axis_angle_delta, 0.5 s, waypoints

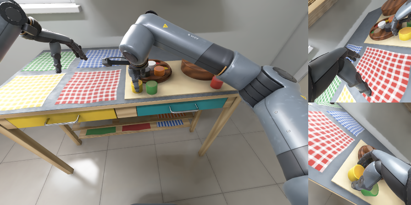R 570 74 828, 0 -1 -100, 99 12 0, 58, tips 16 10 124, 27 84 125, 6 84 125, -13 41 66. L 601 331 906, 0 0 -100, -91 42 0, 96, tips 17 13 122, 29 -106 123, 6 -107 125, -18 -107 121. Base. Head 0 45. Camera 131 0 1150, 71 0 -71, 0 -100 0

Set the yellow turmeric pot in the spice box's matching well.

right position: 0.0 0.1 0.0; rotation: -0.15 0.89 0.42 0.1; gripper: 4.6; thumb: 0.0 0.6 0.0; index: 0.0 -0.6 0.0; middle: 0.0 -0.6 0.0; ring: 0.0 -0.1 -0.1
left position: 0.0 0.0 0.0
head: 0.1 0.0
